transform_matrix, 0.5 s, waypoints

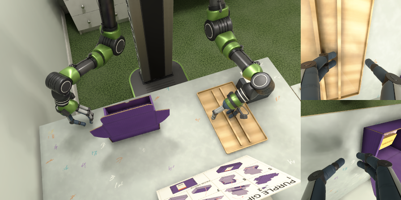R 428 -480 71, 38 39 -84, 1 91 42, 28, tips 0 -24 145, 12 21 146, -12 22 147. L 591 123 36, 3 -26 -97, -2 -97 26, 70, tips 0 44 145, 12 -43 147, -12 -43 147. Base. Camera 902 -245 974, -47 7 -88, 30 95 -8
right matrix: -0.927 0.005 0.375 0.428 0.163 0.906 0.391 -0.480 -0.338 0.423 -0.841 0.071; gripper: 0.028; thumb: 0.000 -0.024 0.145; index: 0.012 0.021 0.146; middle: -0.012 0.022 0.147
left matrix: 0.999 -0.020 0.030 0.591 -0.012 -0.966 -0.258 0.123 0.034 0.258 -0.966 0.036; gripper: 0.070; thumb: 0.000 0.044 0.145; index: 0.012 -0.043 0.147; middle: -0.012 -0.043 0.147
base: 0.000 0.000 0.000

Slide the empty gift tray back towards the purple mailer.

right matrix: -0.927 0.005 0.376 0.428 0.163 0.906 0.390 -0.480 -0.338 0.423 -0.841 0.071; thumb: 0.000 -0.023 0.145; index: 0.012 0.022 0.146
left matrix: 1.000 -0.015 0.019 0.590 -0.009 -0.963 -0.269 0.090 0.023 0.269 -0.963 0.033; index: 0.012 -0.042 0.147
